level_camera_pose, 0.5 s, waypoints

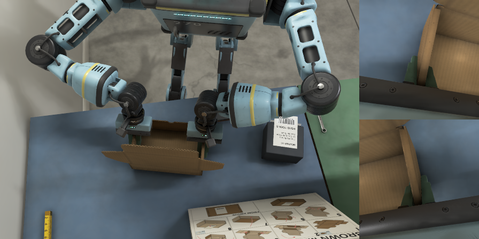R -179 1069 356, -6 88 -47, -99 -1 11, 10. L 50 1074 331, -5 90 -44, -99 0 11, 9. Base. Camera 1098, -2 92 39, 100 3 0
R455767339494588453401499511010 L512768333495590456401500511009 B500500500

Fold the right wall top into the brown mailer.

R454772339491588454401496513007 L512771333494588453401500511000 B499500500
